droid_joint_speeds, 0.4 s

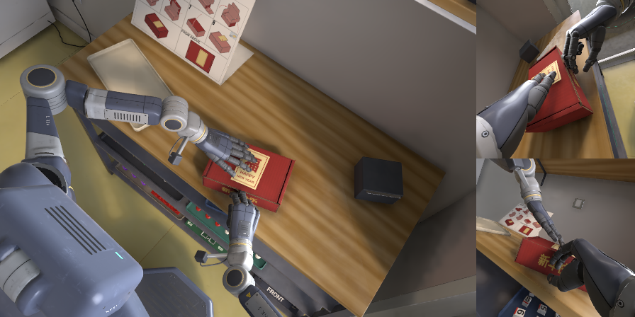R joints 58 60 -134 113 -61 -41 129, 427 -5 857, 46 56 -69, 70 25 67, 16, tips 14 30 125, 24 63 125, 7 60 124, -10 40 66, -21 39 60. L joints 50 84 -100 99 90 -45 -16, 483 107 875, 4 2 -100, -47 88 0, 30, tips 56 -104 75, 24 -144 96, -10 -153 101, -20 -143 99, -40 -123 85. Torso joints 532. Base. Camera 104 -196 1889, 38 23 -89, 65 -76 8

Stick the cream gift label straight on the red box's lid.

[0.00, 0.00, 0.00, 0.00, 0.00, 0.00, 0.00, 0.79, 0.000, 0.000, 0.000, 0.000, 0.000, 0.000, -0.002, 0.004, 0.002, 0.000, 0.000, 0.000, 0.000, 0.000, 0.000, 0.03, 0.13, -0.17, 0.42, -0.59, 0.19, 0.58, 0.85, 0.000, 0.000, 0.000, 0.003, -0.002, 0.001, 0.019, 0.004, 0.003, -0.007, -0.004, -0.004, 0.000, 0.000, 0.000, 0.000, 0.000, 0.000, 0.000]
